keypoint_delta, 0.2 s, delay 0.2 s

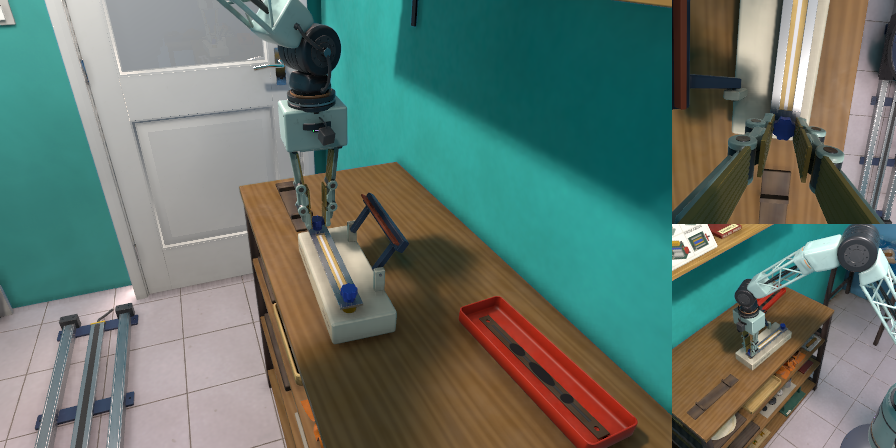R -50 504 871, 0 100 0, -97 0 -25, 27. Camera 613, -1 52 85, 100 2 0

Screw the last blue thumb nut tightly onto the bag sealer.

R500500499473500480527500519
